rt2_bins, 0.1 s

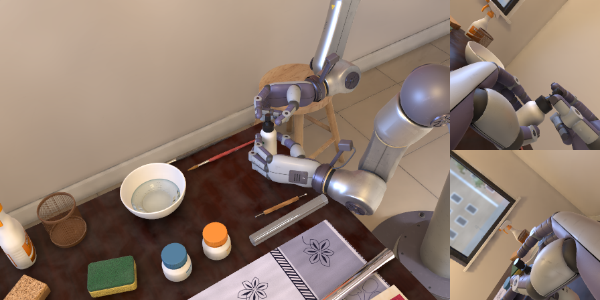R 588 171 162, 25 97 0, 97 -25 1, 10, tips 17 28 137, 25 74 138, 5 36 98, -11 31 88. L 588 185 109, 43 -89 -12, -90 -42 -9, 30, tips 17 -28 136, 25 -75 138, 5 -74 138, -14 -72 133. Camera 531 990 901, 14 -69 -71, -99 -12 -7

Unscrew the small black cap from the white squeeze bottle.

0 128 128 128 128 128 126 230 128 128 128 128 128 128 128 128 128 128 128 128 127 128 128 127 127 142 218 128 128 128 128 128 128 128 128 128 128 128 128
